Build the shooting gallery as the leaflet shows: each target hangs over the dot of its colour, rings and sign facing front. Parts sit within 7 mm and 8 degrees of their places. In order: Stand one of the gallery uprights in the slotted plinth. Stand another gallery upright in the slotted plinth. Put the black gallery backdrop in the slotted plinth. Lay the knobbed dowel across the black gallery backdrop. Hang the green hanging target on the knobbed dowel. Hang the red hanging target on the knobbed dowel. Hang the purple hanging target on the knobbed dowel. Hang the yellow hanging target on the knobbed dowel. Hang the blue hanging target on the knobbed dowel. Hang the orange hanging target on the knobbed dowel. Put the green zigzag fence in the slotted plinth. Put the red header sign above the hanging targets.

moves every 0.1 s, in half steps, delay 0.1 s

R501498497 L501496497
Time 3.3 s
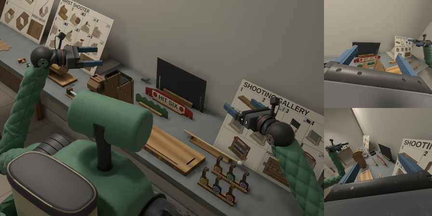C536 R576710556453507588588512546110e646781416 L445702615596507529529496404110e347812575

B498502500
B491506499
B483512498
L492496493 B474519497
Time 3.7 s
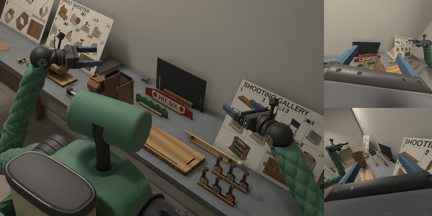C536 R574711555453507588588513546110e644781416 L444702615596507528529496404110e345811575

B466525496
R493496499 B460529496
B453534495
B449537494
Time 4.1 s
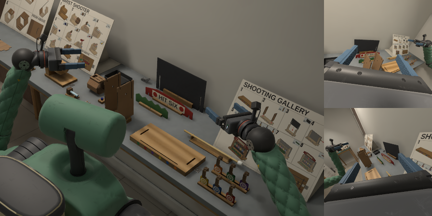C536 R557710547454507589589512545110e628781408 L427702608596507527528496404110e330812571

B446540494
B444541494
L497498499 B445540494
B445540494
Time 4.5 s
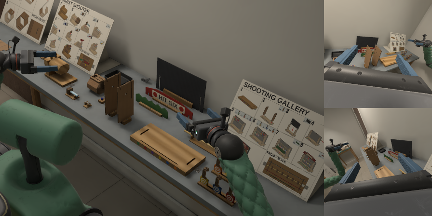C536 R531710537456507590589512543110e601781397 L403702601596507526526496403110e306812565

B449537495
B453534495
B459530496
B467525497
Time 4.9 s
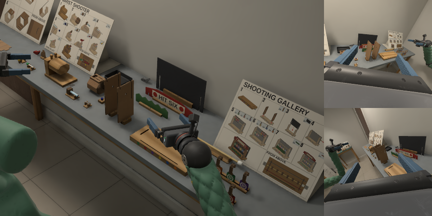C536 R508710528458507590590512541110e574781387 L380702594597507524524496403110e282811559

B473520497
B482513498
B491507499
hold
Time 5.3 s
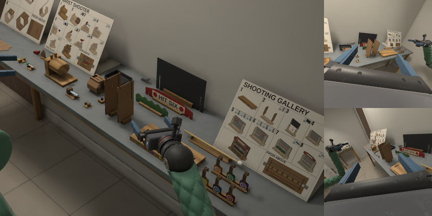C536 R497710524458507591590512541110e560781382 L369702591597507523524496403110e270811557

hold
hold
hold
hold
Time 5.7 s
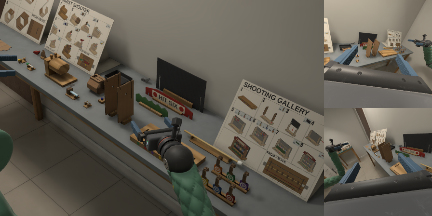C536 R497711524458507591590512541110e559781381 L370702591597507523524496403110e269811556

hold
hold
R510500497499498498460 L510500497501498502460
R520502496497498495460 L519506497499496503460
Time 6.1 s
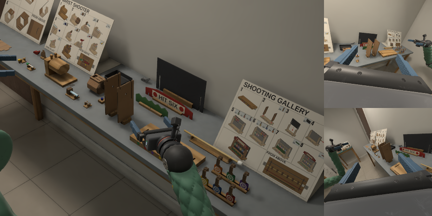C536 R497710524458507590590512541110e559781382 L370702591597507524524496403110e269812556

R540506495494496489460 L537514496497492506460
R559510496490492485460 L554520499496490509460
R580516496488490481460 L574528499495486512460
R593522496486490478467 L586536500493484513500
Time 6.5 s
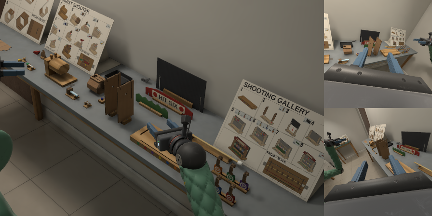C536 R507712524455516588589507544051e560778379 L379706591595513529530495405045e266808558

R601522494482488475500 L592538499492482515500
R599520495482488475500 L591538497492482515500
R593518496485488476500 L585536498492484515500
R583518495486490478500 L575532496493486513500
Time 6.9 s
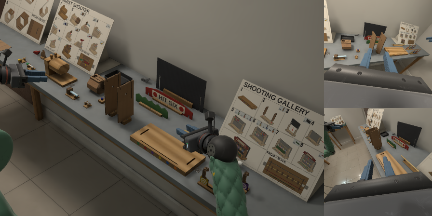C536 R528718524452534581585497552029e561774378 L399715592588525540542494410034e261791566

R574514495487492480500 L564526498495486512500e500400552
R563512496489494483500 L554522499496488509500e511414546
R553510497491494487500 L545520499496490509500e530446543
R550508496491494487500 L545520499495490507500e558488546
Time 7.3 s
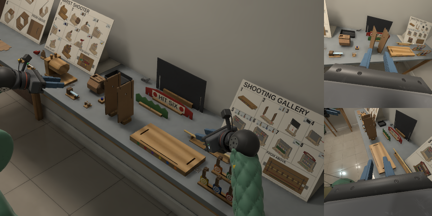C536 R543721523452547574581491558029e563770381 L412721592582533547551494414034e261772576

R557510497490494485500 L552520500496490509500e592520553
R571514497489492483500 L563526499497488511500
R581516495487490480500 L572530498495486512500
R592516494486490478500 L580534498493484513500
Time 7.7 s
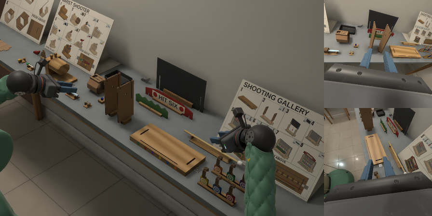C536 R556724523454557568576487563029e564766384 L424727592575540552558495419034e278773586

R596518493485490476500 L588536499492484515500
R587516493486490478500 L589538498492482515500
R571512494487492480500 L588538499492482515500
R550506496492494484500 L581540507493486513500
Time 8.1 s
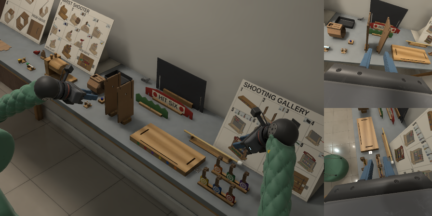C536 R576729522459571558568482571029e566760390 L443735593564551558568498427034e309780596

R529502498494498489500 L570540517496490509500
R511498499 L556538525498492505500
R500496500499500498500 L544534529499494503500
L528526524498498501500
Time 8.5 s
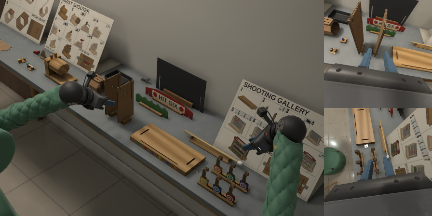C536 R582730522462575554566481573029e567757393 L458744597555557561574500432034e329783598

L516516517
R497496499 L504506507
L499500503
hold
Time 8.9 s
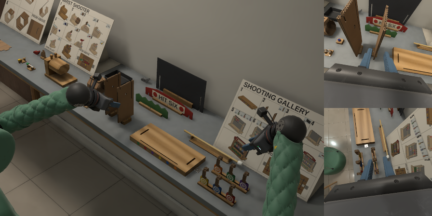C536 R582730522462575554566481573029e567757393 L461747600555557561574500433034e331785597

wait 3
R496494500
R493492499 L495494498
L493494499
hold
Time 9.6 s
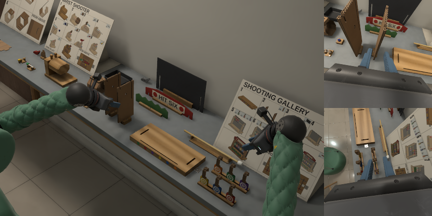C536 R582730522462575554566481573029e567757393 L461747600555557561574500433034e331785597

hold
hold
L503504505
R496496500 L509512513
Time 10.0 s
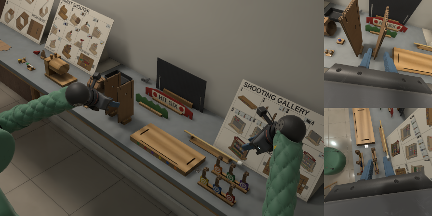C536 R582729522462575554566481573029e567757393 L461747600555557561574500433034e331785597

L520524525
L529532534
L532536540
L531534538
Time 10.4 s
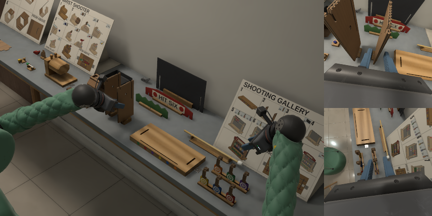C536 R581729522462575554566481573029e567757393 L466753606555557561574500433034e332787597

R497496499 L522524529
L514514518
hold
hold
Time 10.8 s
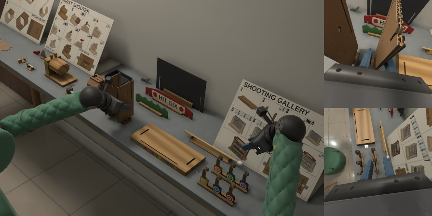C536 R581729522462575554566481573029e567757393 L471758611555557561574500433034e333789596

L497496499
L498496501500500500466
hold
hold
L497498499
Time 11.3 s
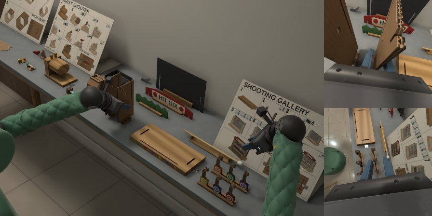C536 R581729522462575554566481573029e567757393 L471758612555557561574500433017e333789596

hold
hold
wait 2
L497488499
L497474499
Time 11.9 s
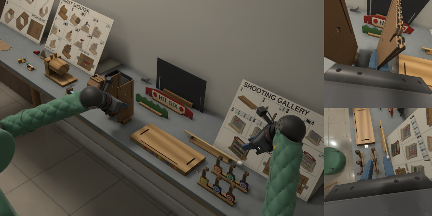C536 R581729522462575554566481573029e567757393 L471758612555557561574500433005e333789596

L499454498
L502442495
L515444481499500498500
L531456468
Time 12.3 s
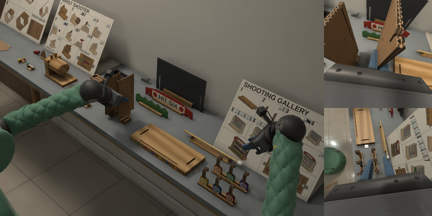C536 R581729522462575554566481573029e567757393 L472749611555557561574500433005e337785597

L551474451498498496500
L565490434498500496500e583498495
L573496425497500495500e576474503
L574498422495500496500e569450511
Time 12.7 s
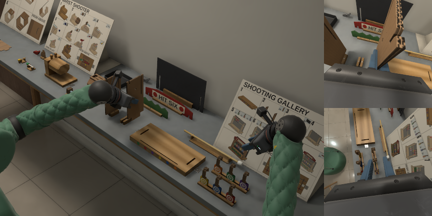C536 R582730522462575554566481573029e567757393 L484745599556557560574498433005e352783598

L575498424495500496500e571444510
L577498423495502496500e573444505
L576498421495502496500e580456496
L573498425495502496500e578454493
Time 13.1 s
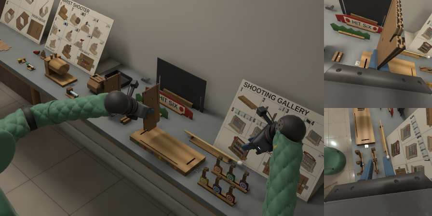C536 R582729522462575554566481573029e567757393 L501745583558557559574493433005e367771600

L577498423495502496500e586458486
L575496424495500496500e585450485
L574500422495500496500e585456480
L573496425497500495500e580444480
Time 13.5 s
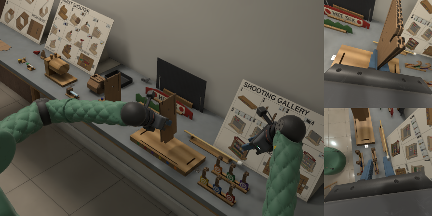C536 R581730522462575554566481573029e567757393 L518745567559557557574489434005e384761598

L573496425495502496500e583460472
L566496433495502496500e576468469
L552510445e556466477
L534518462e538482482
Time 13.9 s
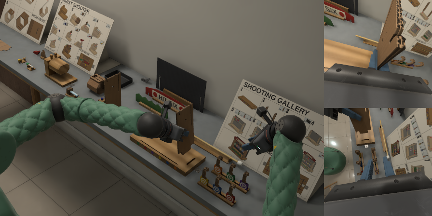C536 R582729522462575554566481573029e567757393 L533746552561557555573485434005e400751593

L513522482499500498500e520510487
L503520492e506516494
L497510499e503514496
Le506510494
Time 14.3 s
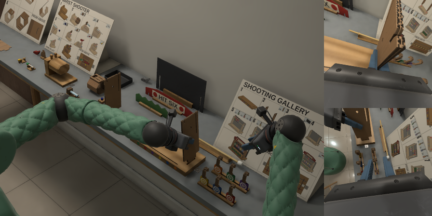C536 R581729522462575554566481573029e567757393 L537751548562556555573485434005e404748591

hold
hold
L497498499
L498502501
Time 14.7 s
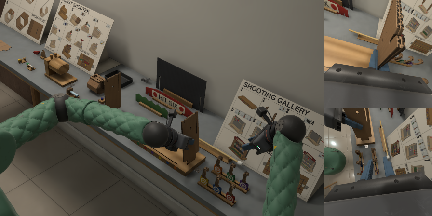C536 R581729522462575554566481573029e567757393 L537751548562557555573485434005e405749591

L498506501
L497508499
L497506499
L497502499
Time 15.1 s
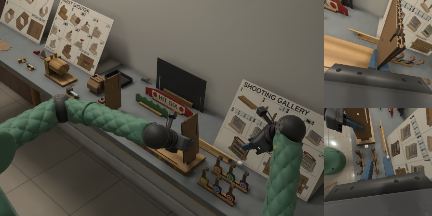C536 R581729522462575554566481573029e567757393 L537753548562557555573485434005e404750591

L496500502
L495500503
L493500504
L493500504
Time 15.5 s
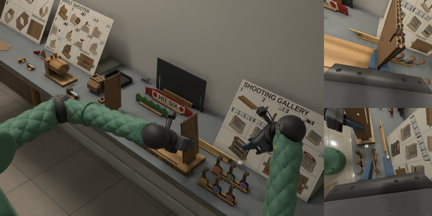C536 R581729522462575554566481573029e567757393 L537753549562556554573484434005e404751591

L495500503502500504500
L498500501503500505500
L501500497506500508500
L503500496509500509500
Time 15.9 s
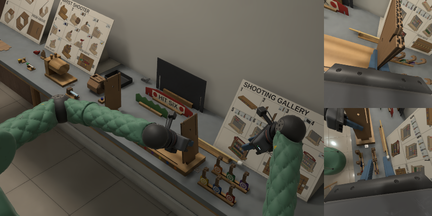C536 R582729522462575554566481573029e567757393 L537753549561557555573486433005e404750591

L503502494509500509500e520480491
L502502495508500507500e516466496
L503502496506500508500
L503502496506500508500e515474494
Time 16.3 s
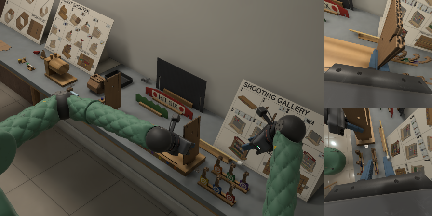C536 R581730522462575554566481573029e567757393 L538755548558557558574494433005e407745590

L503504494506500506500
L502504495506500506500e514484493
L500506496
L499504498
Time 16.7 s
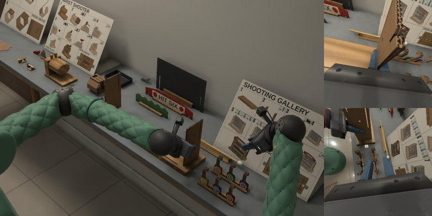C536 R581729522462575554566481573029e567757393 L539756547555558560574500433005e409740589

L499506498
hold
hold
L497496499500500500500
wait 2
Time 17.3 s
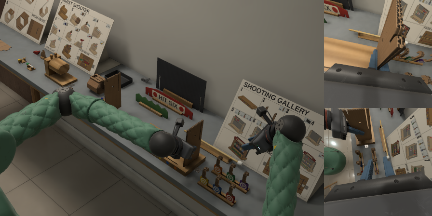C536 R581729522462575554566481573029e567757393 L539757546555557561574501433005e409740589

hold
L497498499499500498525
hold
L497498499500500500500
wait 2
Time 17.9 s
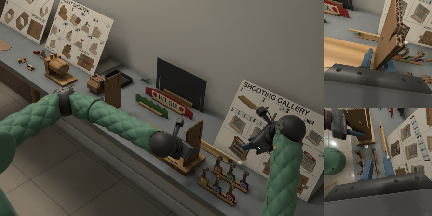C536 R581729522462575554566481573029e567757393 L539757546555557561574501433030e409740589

L494492497
L487486489
L476476476e501468502
L465464464e501444502
